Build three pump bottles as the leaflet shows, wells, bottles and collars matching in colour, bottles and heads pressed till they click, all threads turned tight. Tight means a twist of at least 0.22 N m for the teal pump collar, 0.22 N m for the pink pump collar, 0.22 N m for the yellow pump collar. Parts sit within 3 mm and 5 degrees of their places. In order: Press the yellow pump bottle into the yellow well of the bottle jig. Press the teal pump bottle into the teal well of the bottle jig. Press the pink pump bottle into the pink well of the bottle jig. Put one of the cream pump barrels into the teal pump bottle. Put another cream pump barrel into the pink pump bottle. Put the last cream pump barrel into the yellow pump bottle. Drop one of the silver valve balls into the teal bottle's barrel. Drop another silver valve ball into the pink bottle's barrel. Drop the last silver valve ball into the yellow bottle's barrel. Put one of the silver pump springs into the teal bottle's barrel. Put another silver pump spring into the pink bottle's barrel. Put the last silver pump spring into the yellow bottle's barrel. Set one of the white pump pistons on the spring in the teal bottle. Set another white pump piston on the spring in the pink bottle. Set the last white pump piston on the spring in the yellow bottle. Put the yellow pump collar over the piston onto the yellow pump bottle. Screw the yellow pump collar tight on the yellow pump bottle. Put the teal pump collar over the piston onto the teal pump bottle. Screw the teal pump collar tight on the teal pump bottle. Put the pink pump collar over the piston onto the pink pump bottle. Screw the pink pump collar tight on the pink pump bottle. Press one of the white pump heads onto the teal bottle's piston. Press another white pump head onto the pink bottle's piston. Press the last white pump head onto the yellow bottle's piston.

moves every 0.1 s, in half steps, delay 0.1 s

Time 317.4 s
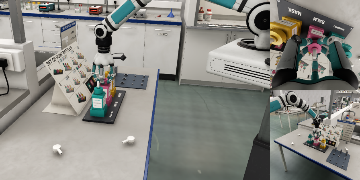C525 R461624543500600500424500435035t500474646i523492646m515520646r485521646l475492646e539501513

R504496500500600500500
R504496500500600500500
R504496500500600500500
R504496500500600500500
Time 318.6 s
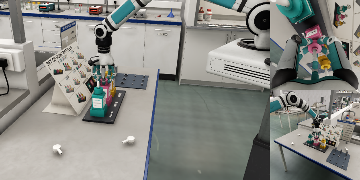C525 R461624543499600500493500600035t500474646i524492646m515520646r486521646l475492646e539501513

R505496498500598500500
R505496498500586500500
R503496499500570500500i483510491m485488491r506483492l518502492
R503496499500556500500i484513491m482490491r504482492l518498492
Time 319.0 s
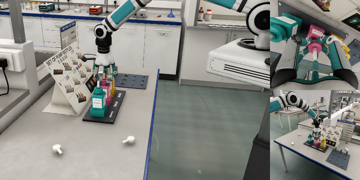C525 R461624543500600500568500574035t500474646i523489646m519517646r488522646l475495646e539501513

R505496498499544502500i486516491m480492491r502481492l519494492
R505496498499526502500i487518491m480492491r501480492l520491492
Ri487519491m479493491r500480492l521489491
Ri487520491r499480492l521488491
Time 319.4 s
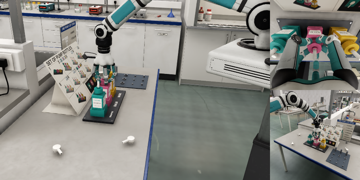C525 R461624543499600500587500550034t500474646i522487646m519516646r490523646l474498646e539501513

hold
Rm479494491r498479492
Rt500509496i487509493m487492493r503486494l516497493
Rt500503499i496504498m495498498r500495498l506498498
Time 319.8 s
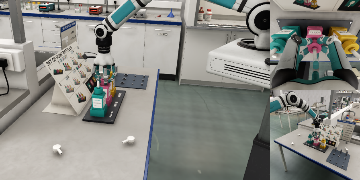C525 R461624543499600500587500550034t500474646i523491647m517518646r488522646l474495646e539501513

Rt500500499i500499500m501499500r500501500l500501500
Rt500499500m501500500l499500500
Ri500501500m500501500r499500500
Rt500499500i500501500r499500500l499499500
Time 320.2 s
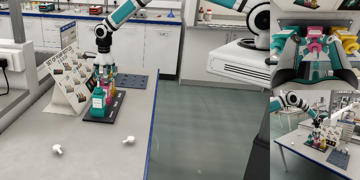C525 R461624543499600500587500549038t500472646i525489647m520518647r489524646l473497646e539501513

Rt500497500i502500500m500502500r498502500l497498500
Ri503500499m501503499r497503500
Rt500499500i503500499r498502500
hold
Ri503500500m500503500r498500500l499498500
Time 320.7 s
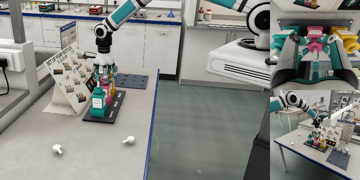C525 R461624543500600500588500548043t500469646i527489647m520520646r486526646l470495646e539501513

Rt500499500i502501500m499504501r497500500l500497500
Rr496500500l500497500
Rl500497500
R503490499m499501500
R503466499m499501500
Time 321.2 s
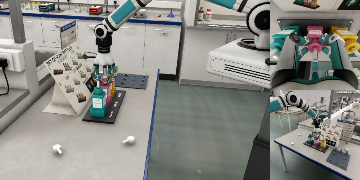C525 R461624543500600500588500548047t500469646i530490646m520525647r482526646l470491646e539501513

R503440499500496500500i499501500m498499500r500499500l501500500
R505430498500478500500t500501500i497502499m497497499r501497499l503501499
R507434495500458500500t500508497i489504495m492490495r506490496l512504495
R510442481500440500500t500501500i499500500m500500501r500499500l501500500
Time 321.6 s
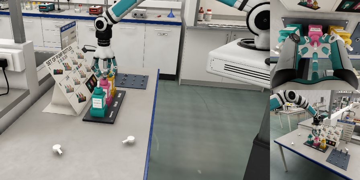C525 R462613543499600500584500555046t500469646i529490646m518524646r482525646l471491646e542494512

R516454466501430498500t500503499i495502498m497495498r503496498l505502498
R523472453501426498500t500497502i505498503m504505502r498504502l495498503
R527488446498424499500i504499502r498503502
R527500446498422499500
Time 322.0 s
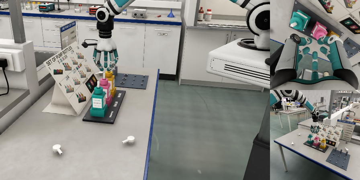C525 R465604536500600501546500589037t500472645i524492645m515520645r485521644l476492645e546485508

R527506446500424500500m501502501
R528512444500424500500
R527514446500424500500
R526518448500424500500
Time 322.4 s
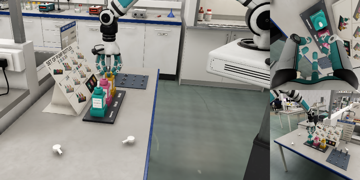C525 R469605525500600500496500600044t500470647i528491646m518524646r483524646l472491647e548479502

R526520448498424499500
R526520448498424499500
R526522448500424500500
R526522448500424500500
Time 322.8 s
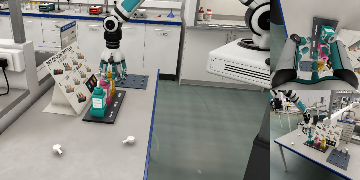C525 R475610512500600500435500576044t500470647i528491646m518524647r482524646l472491647e548477497

R526522448500424500500
R526522448500424500500
R526522448500424500500
R525520450500424500500
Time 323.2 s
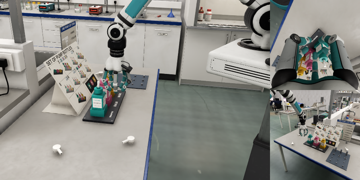C525 R481616500500600500404500527044t500470647i528491646m518524647r482524646l472491647e548476492

R525522450498424499500
R526522448498424499500
R526522448500424500500
R528524449500424500500
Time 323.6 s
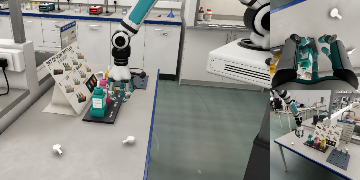C525 R486621489500600500405500469044t500470647i528491646m518524647r482524646l472491647e547477486

R525526450500424500500
R524526452499424502500
R524526452499424502500
R526530452500424500500
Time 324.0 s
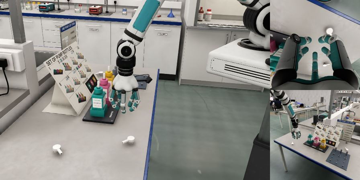C525 R491627477500600500439500421044t500470647i528491646m518524647r482524646l472491647e546478480

R523532453500424500500
R521536457500424500500
R519538460500424500500
R517542468500428500500
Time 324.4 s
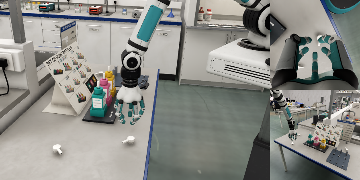C525 R496635467500600501493501400044t500470647i528491646m518524647r482524646l472491647e544482473

R513542480498438499500
R507526490498462499500
R504506497499488502500
hold
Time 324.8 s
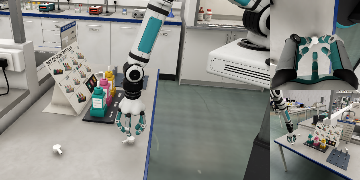C525 R498643462501600500535500406044t500470647i528491646m518524647r482524646l472491647e540488470

hold
R504522502
R503546504
R503550504
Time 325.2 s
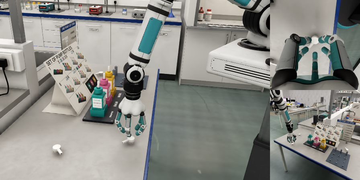C525 R498645462500600500537500407044t500470647i528491646m518524647r482524646l472491647e540490469

R504542502500500500500
R504524500
hold
hold
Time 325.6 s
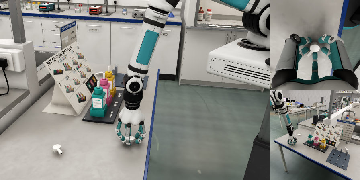C525 R498655462500600500537500407044t500470647i528491646m518524647r482524646l472491647e536497469

Rt500502500i499500500m499499500r501499500l502501500
R502498501t500505500i495501500m497496500r503496500l505502500
Rt500508500i492503500m495493500r505493500l508503500
Rt500505500i490503500m494491500r506491500l505502500
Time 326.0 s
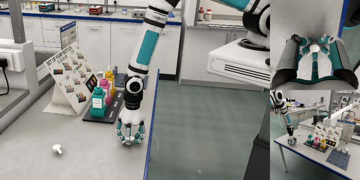C525 R498655462500600500537500407041t500472647i527491647m517523647r483523647l474491647e536497469

Rt500505500i495502500m497495500r503496500l506502500
Rr502498500l503501500
Rt500512494i484506490m490486490r510486490l517506490
Rt500522486i470510478m481474478r519474478l531510478
Rt500525483i466511473m479471473r521471473l534511473
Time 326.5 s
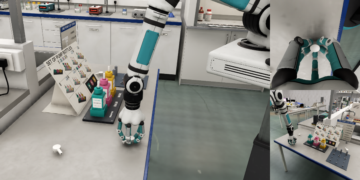C525 R498655462500600500537500407026t500479647i520493647m513517647r488517647l480494647e536497469

Rt500523485i468510476m480472476r520473476l532510476
Rt500524484i466511474m479471473r521471474l534510474
Rt500525483i465511472m478470471r521470472l535511472
hold
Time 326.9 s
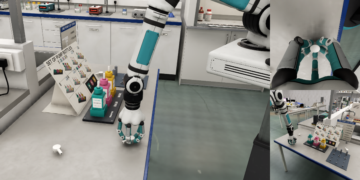C525 R498655462500600500537500407024t500480646i519494646m512516646r488516646l481494646e536497469

R502494501500504500500
R500474504500522500500t500526482i464511471m478469470r522470471l535511471
R496452507499542502500
R491444516499560502500
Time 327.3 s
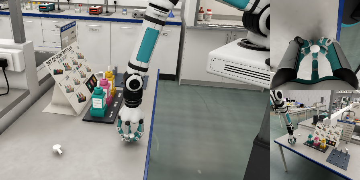C525 R498651463500600500526500403024t500480645i519494646m511516646r488516646l481494646e537496470

R485446524497572501500
R480450528497574501500i464512470r523469470l536511470
R477452531499574502500m478468469
R478454533500576500500
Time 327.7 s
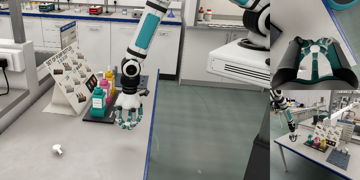C525 R493640468498600499472498404024t500480645i519494646m512516646r488516646l481494646e541487474

R477456535500576500500
R475456534499576502500
R477458535499576502500
R474460536501574503500
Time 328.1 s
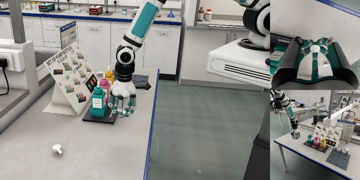C525 R487630476497600499423497436024t500480645i519494646m512516646r489516646l481494645e544482479

R473460538501574503500
R473460538501576503500
R476460537502576501500
R473460538502576501500
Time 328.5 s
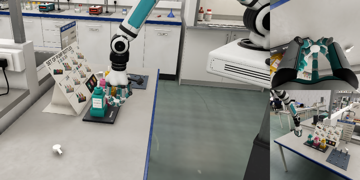C525 R482623483496600502402496481024t500480645i519494646m512516646r489516646l481494645e546478483

R473462538502576501500
R473462538502576501500
R473460538502574501500
R473460538504574502500
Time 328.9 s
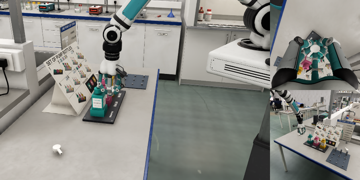C525 R474613492498600505411496545024t500480645i519494646m512516646r489516646l481494645e547477486

R473462538504576502500
R473464538502576501500
R472464539502576501500
R471464541503576499500
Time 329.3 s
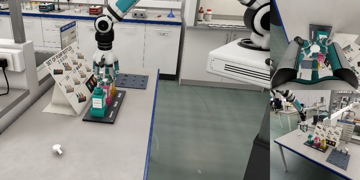C525 R467606501501600507451494587024t500480645i519494646m512516646r489516646l481494645e546478489

R473466542503574499500
R472472544503574499500t500526481r523470470l535512470
R472478544502576501500
R476498540500572500500
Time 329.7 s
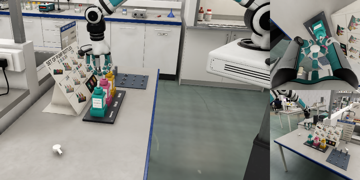C525 R460599510506600507506493600024t500481645i519494646m512516646r489516646l481495645e544482493

R483514532501562498500t500528480i462512467m477466466r523468467l537512468
R493512517503538499500i461512466m476466465r524467466l538512467
Rt500529479m476466464
R504496500i460513465
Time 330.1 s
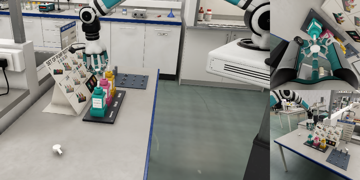C525 R457601516509599505543491590024t500481645i519494645m512516646r489516645l481495645e540490497

hold
R503502499500500500500
R503514499503502495500
R502528496505504491500
